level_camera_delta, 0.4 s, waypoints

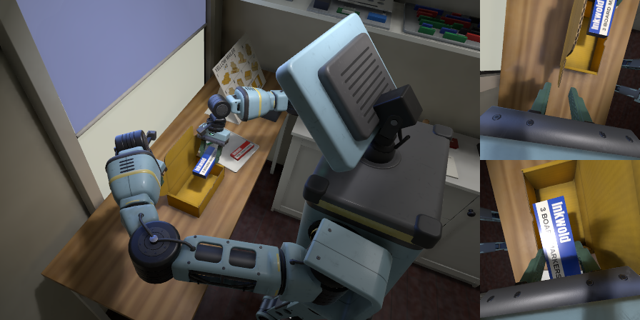R -45 864 787, -13 94 -32, -93 0 37, 54. L -208 775 595, 10 97 23, 91 0 -41, 34. Base. Camera 987, 6 74 67, 100 -8 0

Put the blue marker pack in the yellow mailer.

R467541437500499500490 L500501500 B500500500
